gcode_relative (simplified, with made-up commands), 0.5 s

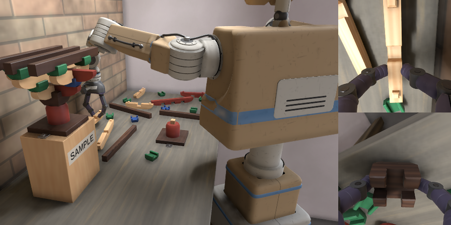R 514 -57 27, 22 13 -97, -53 85 0, 49, tips 0 -33 146, 0 33 146. L 459 511 62, -3 1 -100, 53 85 -1, 12, tips 0 15 145, 0 -13 146. Base. Camera -619 533 487, 88 -28 -37, -30 -95 1

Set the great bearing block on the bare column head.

T1 G91 G1 X-1.7 Y0.9 Z25.1 A0.0 B0.0 C2.5 S32.2
T1 M100 (thumb) 0.0 18.3 -8.9
T1 M100 (index) 0.0 -24.8 -14.7
T2 G91 G1 X-24.0 Y-80.5 Z57.3 A0.4 B-0.1 C-7.7 S0.0
